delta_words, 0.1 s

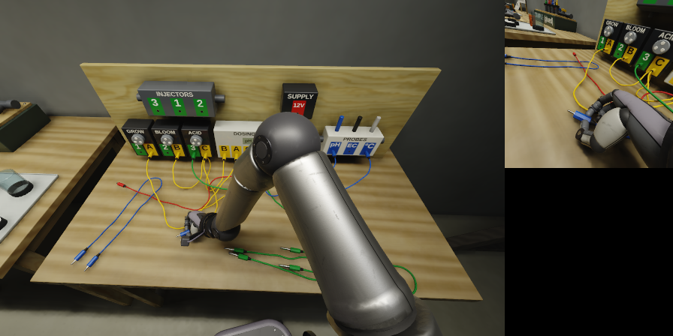R -201 597 269, -51 83 -22, -40 0 92, 1, tips 15 28 90, 15 47 92, 6 36 55, -8 34 50. Base. Head -12 48. Camera 603, 0 74 67, 100 0 0

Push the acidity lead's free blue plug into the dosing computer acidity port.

R up 3 tipaway 0 close 1t501510495i502490494m500501498r500501497 B500500500
